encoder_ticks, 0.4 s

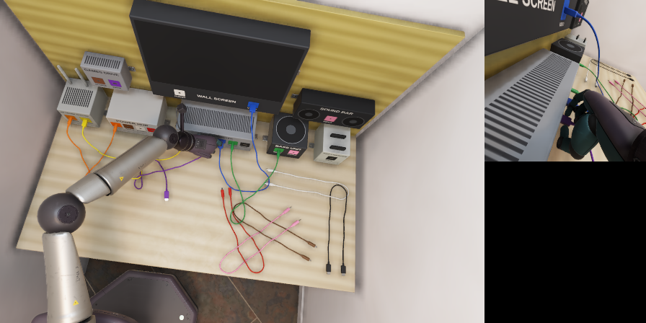R joints -15 75 -54 58 19 41 87, 742 -204 54, 31 -2 -95, -2 -100 2, 10, tips 15 29 106, 18 63 108, 6 46 62, -10 43 55, -22 42 51. Torso joints 620. Base. Camera 310 -265 1158, 33 -6 -94, 12 -99 11
1877,2897,1436,2712,2260,2514,3043,10,15,29,106,18,63,108,6,46,62,-10,43,55,-22,42,51,620,0,0,2048

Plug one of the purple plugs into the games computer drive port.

1845,2825,1440,2822,2244,2499,2986,11,16,29,106,18,66,109,6,45,67,-10,41,58,-22,41,53,620,0,0,2048
